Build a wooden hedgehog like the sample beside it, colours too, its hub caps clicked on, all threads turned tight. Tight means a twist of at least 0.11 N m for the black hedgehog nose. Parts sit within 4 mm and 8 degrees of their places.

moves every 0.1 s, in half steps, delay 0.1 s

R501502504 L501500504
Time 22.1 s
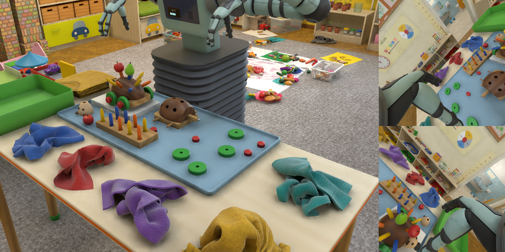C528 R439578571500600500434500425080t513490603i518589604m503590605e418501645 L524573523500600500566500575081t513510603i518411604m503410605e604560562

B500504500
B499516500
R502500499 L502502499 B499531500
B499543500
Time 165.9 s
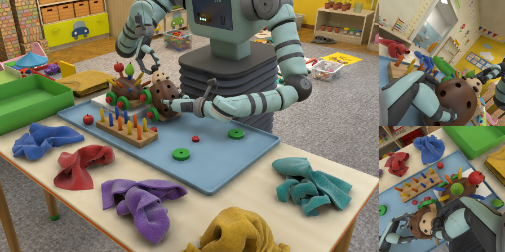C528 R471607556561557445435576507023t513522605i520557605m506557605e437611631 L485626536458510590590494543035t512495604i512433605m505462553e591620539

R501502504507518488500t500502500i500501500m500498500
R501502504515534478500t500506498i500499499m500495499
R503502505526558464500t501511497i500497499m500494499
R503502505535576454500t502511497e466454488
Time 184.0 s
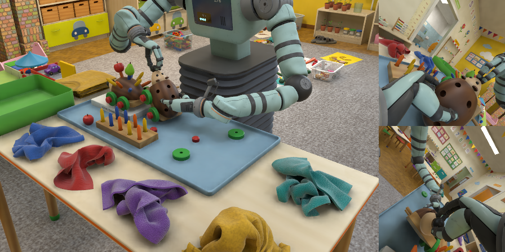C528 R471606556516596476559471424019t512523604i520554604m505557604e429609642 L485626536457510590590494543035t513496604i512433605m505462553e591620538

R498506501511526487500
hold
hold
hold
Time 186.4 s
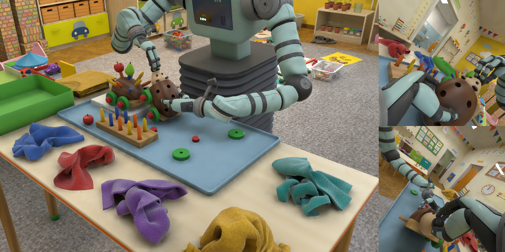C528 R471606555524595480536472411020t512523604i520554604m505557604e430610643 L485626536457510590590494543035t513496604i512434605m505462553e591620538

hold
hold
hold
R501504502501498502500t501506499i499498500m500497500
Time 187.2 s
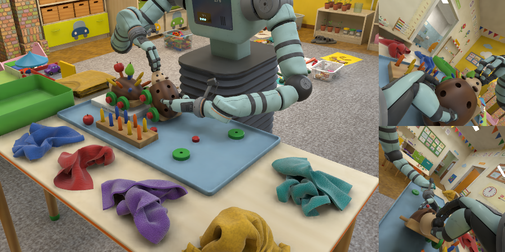C528 R471607555523595479541471414021t512522604i520555605m505557604e430610643 L485626536457510590590494543035t512496604i513433605m505462553e591620538

R501502504471434539500t500498500i500503500m500504500e495488483
R502502506467428542500t500493500i500507500m500507500
R503502505466426542500i500508500m500505501
R501502504466426542500i500507500e494480470
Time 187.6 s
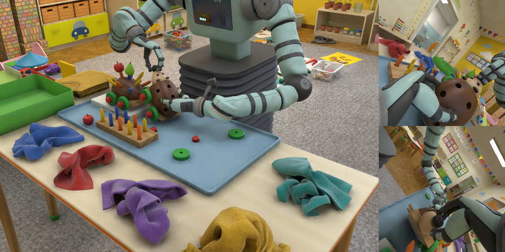C528 R471607555510594467581474448029t512519604i520560605m505562605e429608640 L485626536457510590590494543036t511496604i513434605m505462553e591620538

R501502504467428542500i500503500
R501502504474442536500i500500501
R501502504482460525500i500499500
R501502504491478513500 Lt503469495i502522496
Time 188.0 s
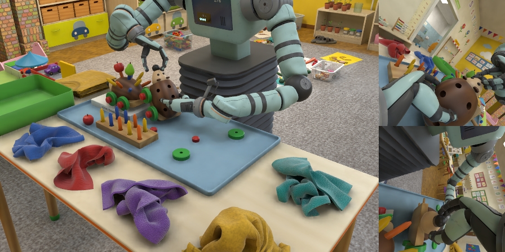C528 R471607555504586449600495500038t512514604i520566605m505565605e428605635 L485626536457510590590494543035t511496604i514434605m505462553e591620538

R501502502i500499500
hold
hold
R502500501501500502500i500499500
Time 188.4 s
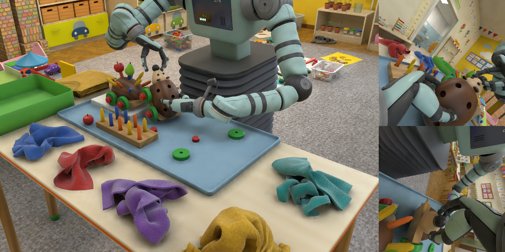C528 R471607555504584446599501510038t512514604i520565605m505565605e427604634 L485626536457510590590494543035t511496604i514434605m505462553e591620538

R507498504500504508500t501506500i500494500 Lt504469495
R512498505501508510500t501511500i500489500
R509498504500506506500t501504500i500498500m500497500
Ri500498500
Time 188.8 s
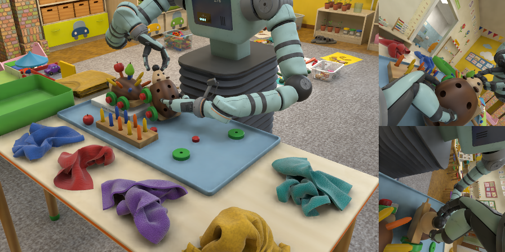C528 R472607555499584447600506507031t513519604i520559606m505565605e427602634 L485626536457510590590494543035t511496604i514434605m505462553e591620538

R501502502500502500500t500503500i500496500m500492500
R501502502501506498500m500495500
R501500502508518490500m500494500e504504501
R500500500513534480500t500501499m500499499 Lt505469495i501522496
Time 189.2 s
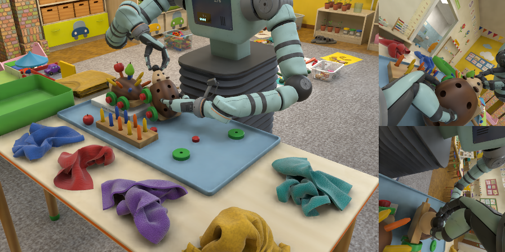C528 R472606555497585447600506504023t513521605i520556606m505558606e427602634 L485626536457510590590494543036t511496604i514434605m505462553e591620538

R500500500522556467500t501507498i499495498m500497498
R499500498528572457500t501514496i499492497m500495497
R499500498525566462500t502516496m500494499e504514515
R500500500518548473500t502511498i499495499m500497500
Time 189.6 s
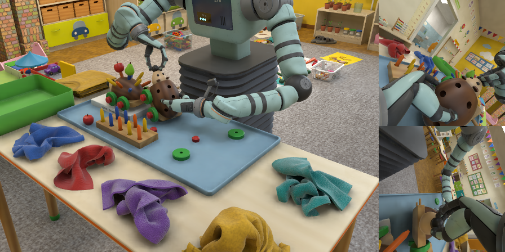C528 R472606555500592462593486465020t512522604i520554605m505555604e427605637 L485626536458510590590494543036t512496604i512434605m505462553e591620539

R502500501509526485500i498494499
Rt503512497m500497499
Ri498493498
Rt504513496
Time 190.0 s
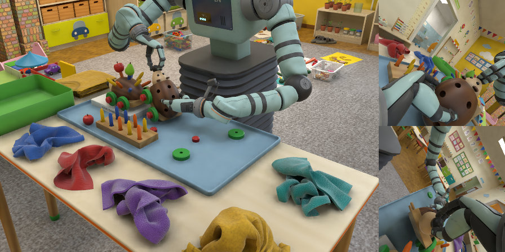C528 R472606555504595469579478443019t512523604i520554606m505555604e428606638 L485626536458510590590494543036t512496604i512434605m505462553e591620539

hold
R501502504
R501502504501502498500
R501502502508518490500
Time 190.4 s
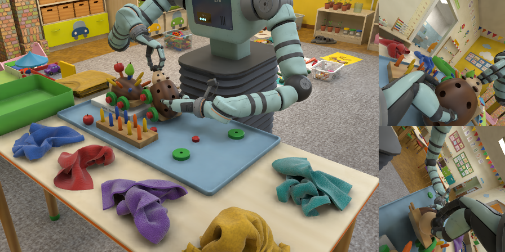C528 R472606555504595469580478444019t512523604i520554606m505554604e428607639 L485626536458510590590495543036t512496604i512434605m505462553e591620539

R500502500514534482500
R500500500517540477500
R500500500515538478500t503515496i499491497m500495498e504506501
R500502500509524487500
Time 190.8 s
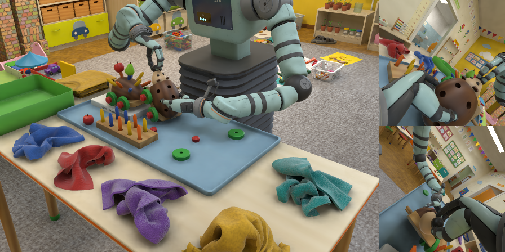C528 R472606555511597476563475427019t512523604i520554606m505554604e428607640 L485626536458510590590495543036t512496604i512434605m505462553e591620539

hold
hold
R501502502508516490500
R500502500515534479500
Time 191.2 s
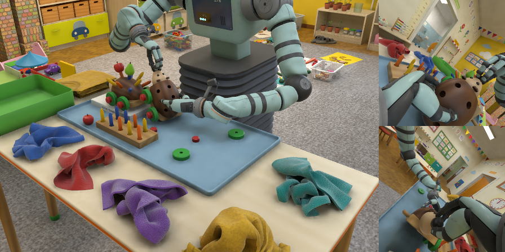C528 R472606555514597479553475419018t512523604i520554605m505554604e429608640 L485626536458510590590495543036t512496604i512434605m505462553e591620539

R500500500517540477500
R500500500515538479500
R501502502509524487500
Rt505516495
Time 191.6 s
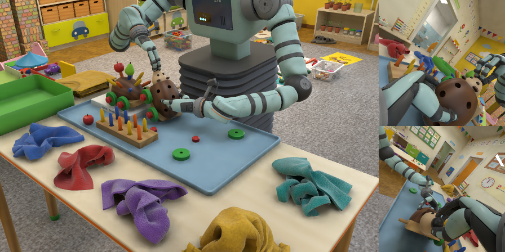C528 R472606555525596485526479406018t512523604i520553605m505554604e428608640 L485626536458510590590495543036t512496604i512434605m505462553e591620539

R501502502500502500500
hold
hold
R501502502508518492500e503502495
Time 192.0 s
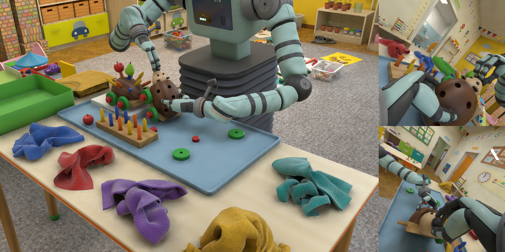C528 R472606555526595485522479405018t512523604i521554605m505554604e428608641 L485626536458510590590495543035t512496604i512434605m505462553e591620539

R499502502516534481500
R501502502517540477500
R498502501515540478500
R499502502511524487500
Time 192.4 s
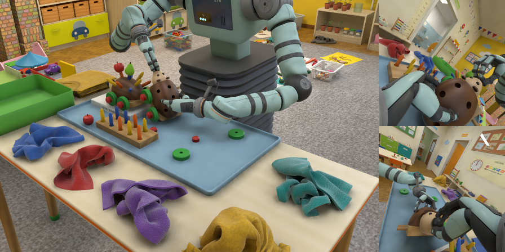C528 R472606555534593487500487401018t513523604i521554605m505554604e429608640 L485626536458510590590495543035t511496604i512434605m505462553e591620539

hold
R502502501500502500500
hold
hold
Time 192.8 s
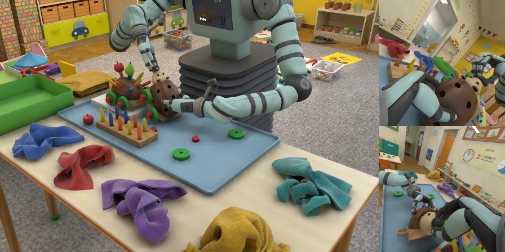C528 R472606555539591487488491401018t513523604i521554605m505554604e429608640 L485626536458510590590494543035t512496604i512434605m505462553e591620539

R501504502508516490500
R499504502515534479500
R499504502519542477500e501494487
R499504502517538479500
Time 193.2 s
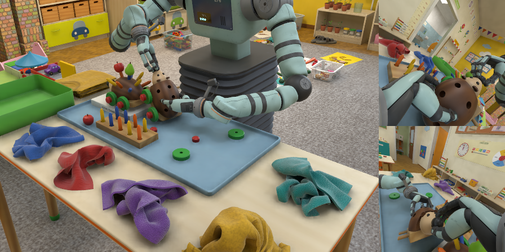C528 R472606555544589487476498403018t513523604i521554605m505554604e429608640 L485626536458510590590494543035t512496604i511434605m505462553e591620539

R501502502511524487500
hold
hold
hold
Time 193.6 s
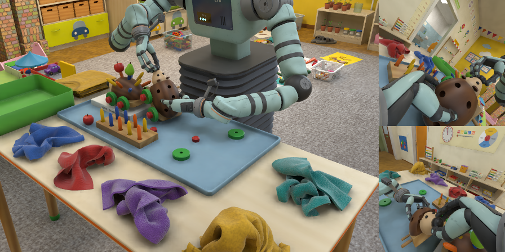C528 R472606555551585485458509409018t513523604i521554605m505554604e429607639 L485626536458510590590494543035t512496604i511434605m505462553e591620539

Rt503508498i499496499m500497499 Lt505465493i504524496
R502504501499496502500t500499500i500499500m500499500
R502502501492484510500i500501500m500501500
R503502503486468518500t500499500i500502500m500502500 Lt505466494i503525495
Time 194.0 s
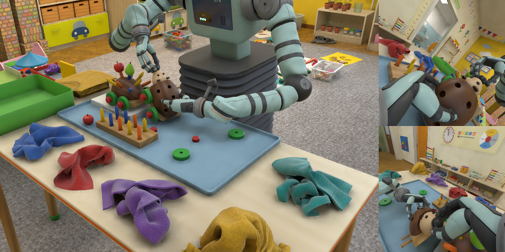C528 R472606555550585485461507408020t513522604i521554605m505554604e429607639 L485626536458510590590494543035t512496604i512434605m505462553e591620539

R505502503477448529500t500499500i500503500m500504500
R505502503471430539500t500498500i500503500m500504501e503506505
R505502503467424542500t500495500i500507500m500508501
R507502502466424542500i499505500m501510502
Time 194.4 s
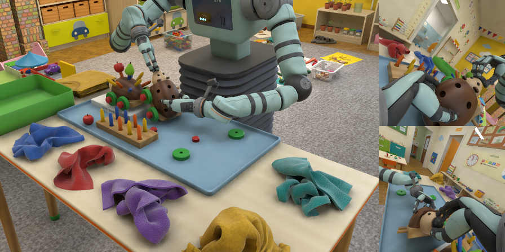C528 R472606555534593487504485401024t513520604i521558606m505556604e429608641 L485626536458510590590494543035t511496604i512434605m505462553e591620539

R505502505466422542500t500497500m501511502
R503502505467424542500m500502501e495492489
R503502503474438534500m500498500
R502502501481456523500
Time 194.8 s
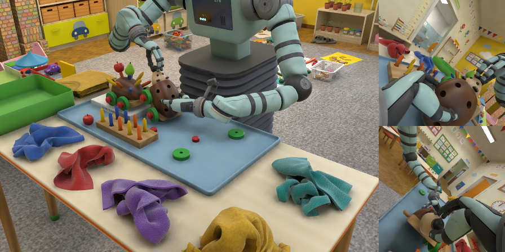C528 R472607555514596477561474425034t513516604i520562606m505565606e428608640 L485626537458510590590494543035t513496604i512434605m505462553e591620539

R501500502489476513500
hold
hold
hold
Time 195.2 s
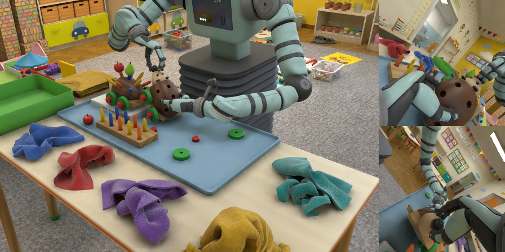C528 R472607555510596473574475438033t513516604i520562606m505563605e428607639 L485626536458510590590494543035t513496604i512434605m505462553e591620538

R497502503499500498500t500505500i500494500m500494500
R492502502498500494500t500511500i500489500m500489500
R494502502t500503500i500498500m500498500
Rt501507499i499497499m500497499
hold
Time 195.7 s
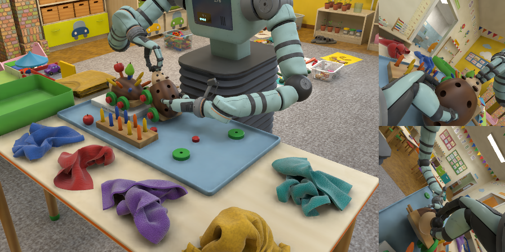C528 R471606555512595472573472438023t513521605i520555606m505557606e428607640 L485626536458510590590494543035t513496604i512434605m505462553e591620538

R501502502t500508499i499495499m500495499
Rt500508498
Rt500509498i500495499m500495498 Lt502466493
Rt500510497m500495498
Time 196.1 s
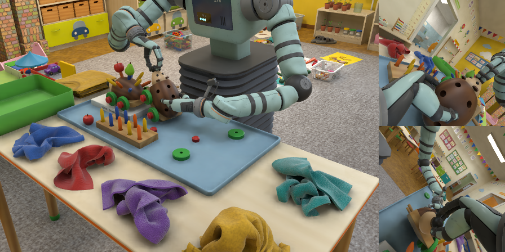C528 R471607555512595472573472438021t513522605i520555605m505557605e428607640 L485626536458510590590494543035t514496604i512434605m505462553e591620538

Rt500511497i500495498
R501504502502500499500t501512497i499494499m500495499
Rt501513496i499494498
Rt501514496i499493498m500494498
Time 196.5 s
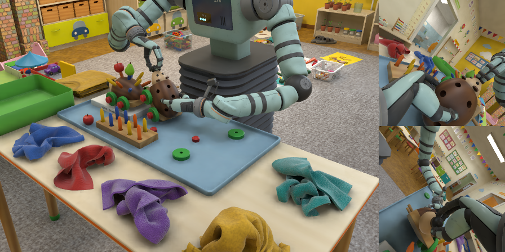C528 R471607555513595472573472438020t513523604i520555605m505556605e428607640 L485626537458510590590494543035t513496604i512434605m505462553e591620538

Rt501515496
R502502499502502499500t501516495i498492498m499493498
R502502499505508495500
R500504500508516492500t501518494i498491497m500492497 Lt501466494
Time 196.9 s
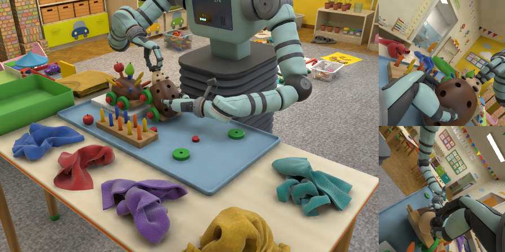C528 R471607555513595473573472437020t513523604i520555605m505556605e428607640 L485626537458510590590494543035t513496604i512434605m505462553e591620538

R499504502510522489500t502519494
R500504500511524487500t503520494i499490497
R500502500511524487500t503521493i499489497
R500502500511524487500t504522492i498489496m499492497e504504501
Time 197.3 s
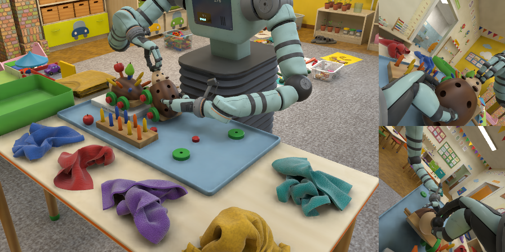C528 R471607555517596477560471426018t512523604i520555605m506554604e428608641 L485626536457510590590494543035t513496604i512434605m505462553e591620538

R500502500510520489500
R501504502508516492500
R501504502505510495500
hold
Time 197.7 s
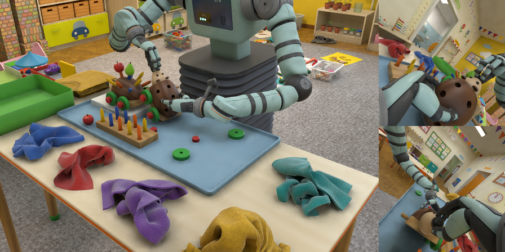C528 R471607555523595481546472416018t512524604i520554605m505555604e429608642 L485626536457510590590494543035t513496604i512434605m505462553e591620539

hold
R500502500504512493500
R498502501511524487500
R498504501514530484500
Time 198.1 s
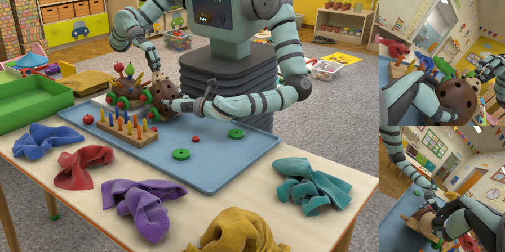C528 R471607555525595481540472413018t512524604i520554605m505555604e429609642 L485626536457510590590494543035t513496604i512434605m505462553e591620539

R500504500512528484500
R500504500508518490500
R501504502503506497500
Rt505522492i498488497m500492498 Lt500467494i504525495
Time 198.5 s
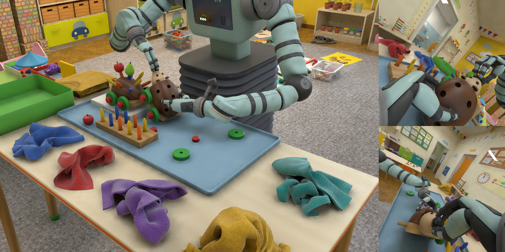C528 R471607555532593484521477405018t511524604i520554605m505555604e429609643 L485626536457510590590494543035t513496604i512434605m505462553e591620538

hold
R500502500
hold
Rt505519493i498490496m500493498
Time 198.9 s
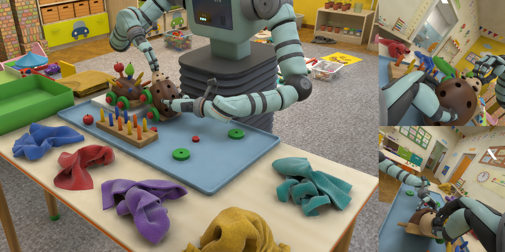C528 R471606555532593484520477405018t511524604i520554605m505555605e428609643 L485626536457510590590494543035t512496604i512434605m505462553e591620538

R501504502499496502500t502508498i499496499m500497499
R501504502495492505500t500499500i500501500m500501500
R501502502494486508500
R502502501492484510500t500499500i500502500m500503501
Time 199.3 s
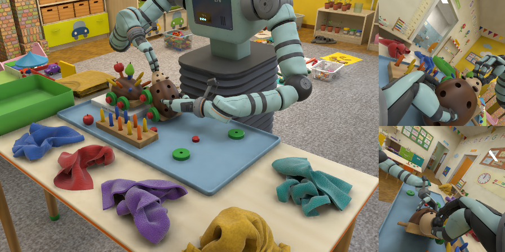C528 R471607555531594484524476406020t512522604i520555605m505554604e428609643 L485626536457510590590494543035t512496604i512434605m505462553e591620538

R502502501494488508500t500499500i500502500m500503501
Rt500496500i500505500m500506501
Rt500495500i500506500m500510501
Rt501496500m500511501
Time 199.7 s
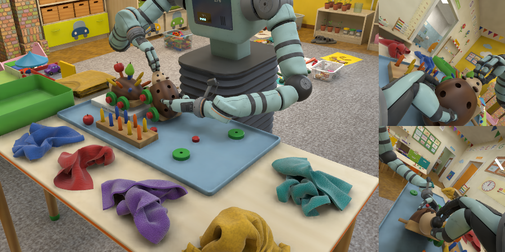C528 R471607555527595483533474409024t512520604i521558606m505555604e428608643 L485626536457510590590494543035t511496604i512434605m505462553e591620538

hold
Ri499500500m500500501
Rm500497500
hold
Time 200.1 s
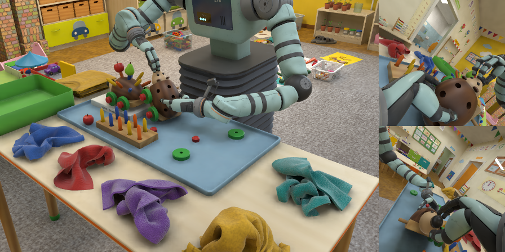C528 R471607555527595483533474409035t512517604i520563606m505565605e428608643 L485626536457510590590494543035t511496604i513434605m505462553e591620538

R501500502499496502500
R503500503492484510500e502498491
R505502503487470520500
R505502503478454528500
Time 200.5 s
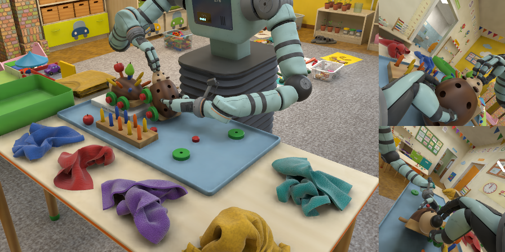C528 R471607555525595482538473412033t513516604i520562606m505562605e428608642 L485626536457510590590494543035t511496604i513434605m505462553e591620539

R505502505475448531500 Lt503467494
R503502505480458528500
R503500503486472518500e501494487
R503500503494486508500
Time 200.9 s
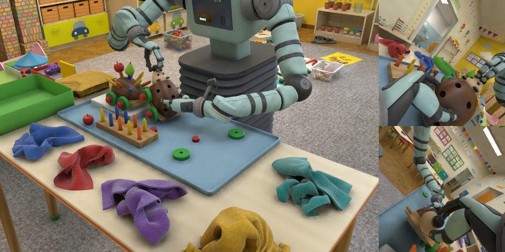C528 R471607555512596473570473434033t513516604i520562606m505562605e428607640 L485626536457510590590494543035t511496604i513434605m505462553e591620539

hold
R501502502
hold
Lt504467494
hold
R502500501501500502500t500504500i500495500m500496500
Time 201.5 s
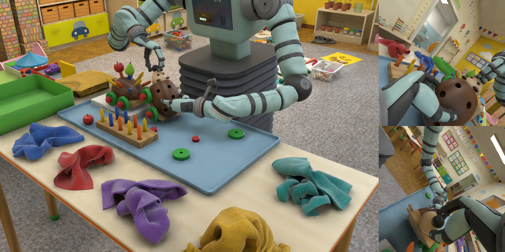C528 R471607555510595472575474440033t513516604i520562606m505562605e428607640 L485626536457510590590494543035t511496604i513434605m505462553e591620539

R504498501501500504500t500510500i500489500m500490500
R505498503502502506500t500502500i500498500m500499500
Rt501508499i500496499m500497499
Rt501506499i500499499
